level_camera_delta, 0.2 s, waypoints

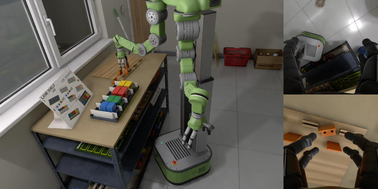R -257 860 1777, 5 100 -3, -18 -2 -98, 57, tips 18 -37 147, 18 37 146, -18 36 146, -18 -36 147. L 198 813 763, 0 100 0, -81 0 -58, 126, tips 18 74 147, 18 -74 147, -18 -74 147, -18 74 147. Base. Camera 957, -6 56 83, 99 10 0

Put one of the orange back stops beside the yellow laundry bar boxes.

R496500500501532497500t500500500i500500500m500500500r500500500 L500500500500501500500 B500500500
